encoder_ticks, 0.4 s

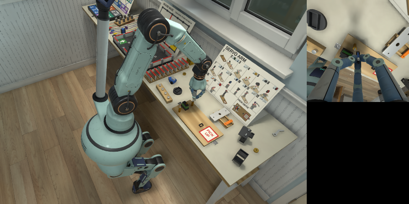R joints 2 6 120 -2 41 78, 380 -23 855, 2 -3 -100, 19 -98 3, 1, tips 0 -8 147, 8 5 147, -7 4 146. Torso joints 145. Base. Camera -189 -667 1734, 28 60 -75, 91 -41 2
2075,2120,3411,2029,2513,2932,1,0,-8,147,8,5,147,-7,4,146,145,0,0,2048

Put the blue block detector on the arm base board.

2232,2126,3443,2068,2472,3021,0,1,4,140,-4,-6,138,0,-2,142,145,0,0,2048
